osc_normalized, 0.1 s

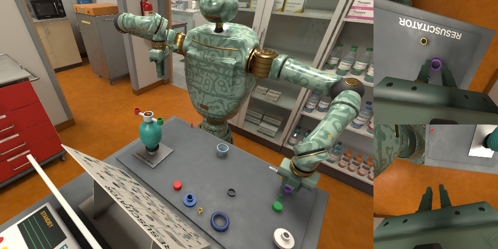R 332 -148 271, 0 0 -100, 94 34 0, 18. L 373 531 33, -12 0 -99, 1 100 0, 28. Base. Camera 925 489 625, -62 -49 -61, -63 77 2

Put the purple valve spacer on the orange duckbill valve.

[0.000, 0.000, 0.000, 0.000, 0.000, 0.000, 0.67, 0.001, -0.003, 0.005, 0.000, 0.000, 0.000, 0.52, 0.000, 0.000, 0.000]
